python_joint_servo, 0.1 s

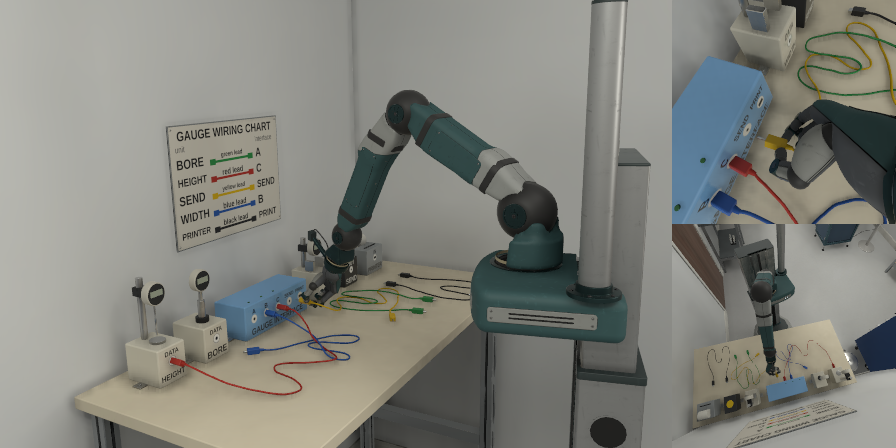R joints 23 50 104 0 98, 619 -204 49, 63 38 -68, -16 -79 -59, 4, tips 17 33 107, 19 59 108, 7 45 62. Torso joints 699. Base. Camera 9 1314 626, 32 -92 -22, -95 -32 -3
arm.servo_j([0.402, 0.868, 1.819, -0.007, 1.714])
arm.gripper.move(0.004)
arm.move_thumb(0.017, 0.033, 0.107)
arm.move_index(0.019, 0.059, 0.108)
arm.move_middle(0.007, 0.045, 0.062)
torso.move(0.699)
base.move(0.000, 0.000, 0.000)

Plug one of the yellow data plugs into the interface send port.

arm.servo_j([0.400, 0.903, 1.784, -0.009, 1.713])
arm.gripper.move(0.000)
arm.move_thumb(0.020, 0.052, 0.095)
arm.move_index(0.022, 0.041, 0.095)
